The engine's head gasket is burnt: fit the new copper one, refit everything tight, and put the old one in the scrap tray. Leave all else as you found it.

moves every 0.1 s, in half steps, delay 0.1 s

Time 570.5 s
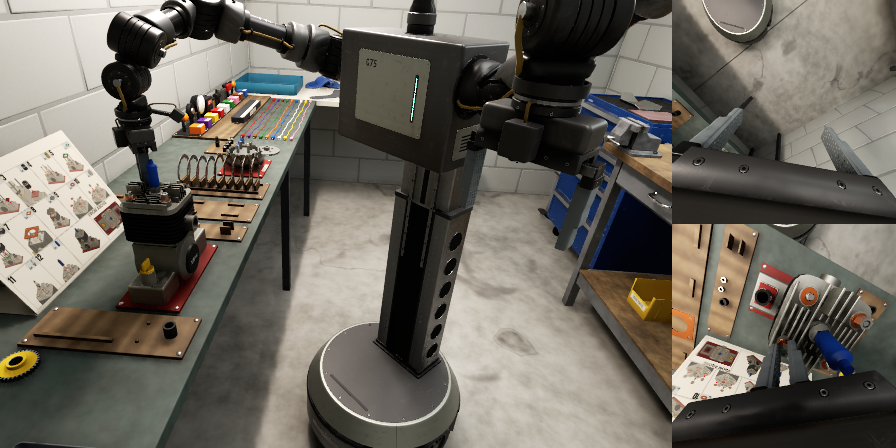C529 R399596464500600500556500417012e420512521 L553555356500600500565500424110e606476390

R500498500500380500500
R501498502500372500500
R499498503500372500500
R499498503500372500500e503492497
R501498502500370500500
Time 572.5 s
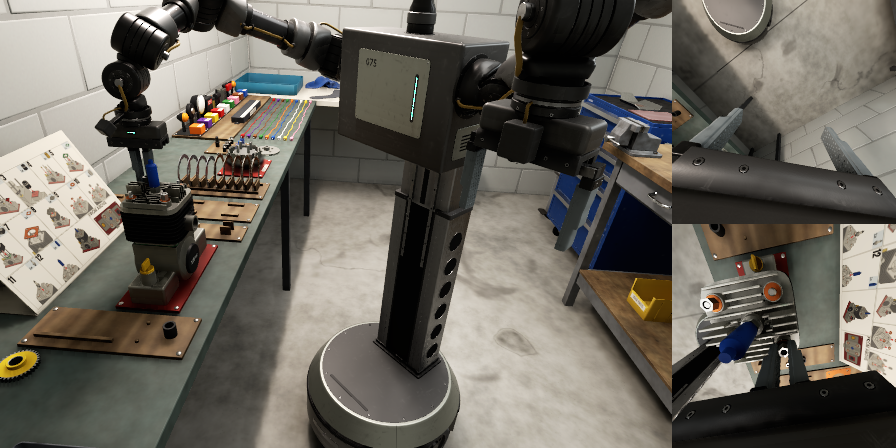C529 R399596464500600500402500480012e422506520 L553556356500600500565500424110e606476390

R501498502499374498500
R501498502500380500500
R499498503500420500500
hold
hold
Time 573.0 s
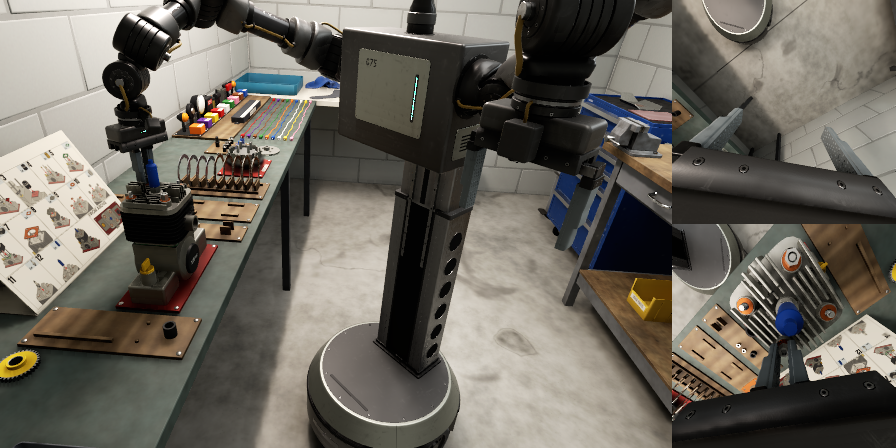C529 R399596464500600500452500412012e423505519 L553555356500600500565500424110e606476390

R499498503500500500500
hold
R501498502500500500510
R501498502500502500509
hold
R500500500500500500500
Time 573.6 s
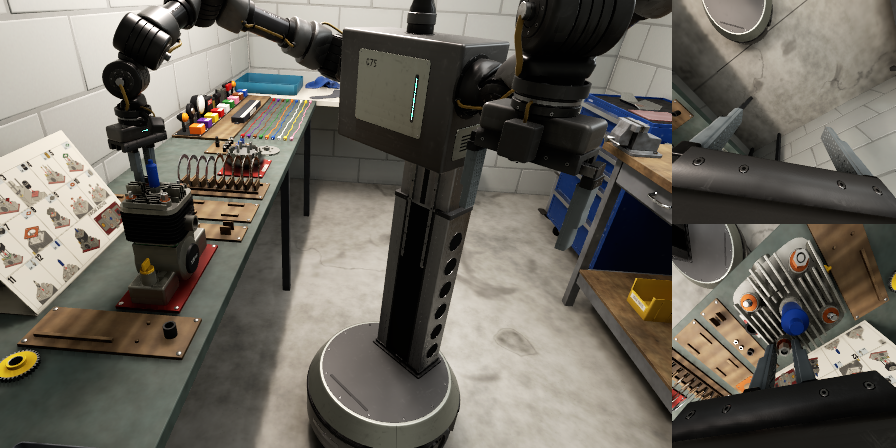C529 R399595465500600500455500411021e423504519 L553555356500600500565500424110e606476390

R499500498500526500500
R499500498500574500500
R500500500500614500500
R499500503500628500500
R501502502500630500500
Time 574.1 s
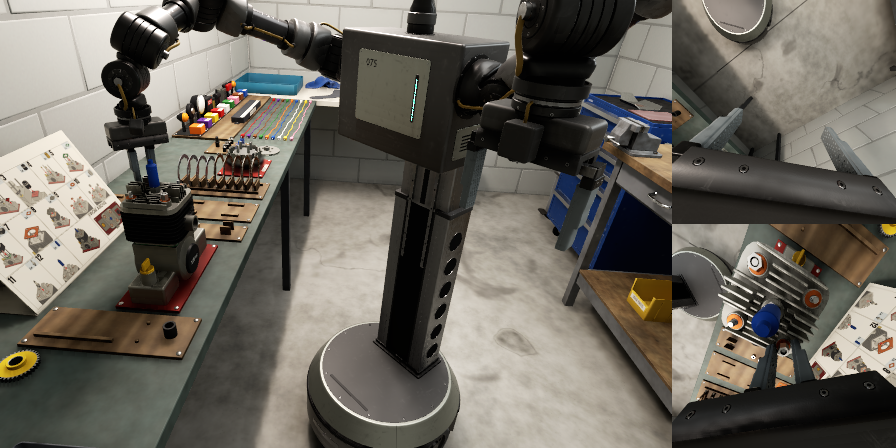C529 R399595464500600500416500446021e422507520 L553555356500600500565500424110e606476390

R500500500500632500500e492518502
R500500500500632500500e496508501
R500498500500630500500e498504501
R500500500500630500500e501498502
R500500500500630500500e502498499
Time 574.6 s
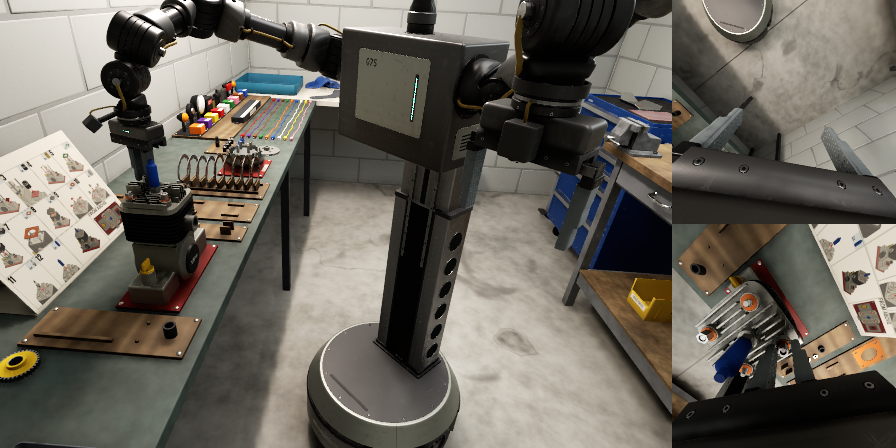C529 R399595464500600500415500552021e420511521 L553556356500600500565500424110e606476390

R500500500500632500500e501498497
R500500500500632500500e500500500
R500500500500632500500e498504501
R501500502500632500500e498504501
R501500502500632500500e501498497
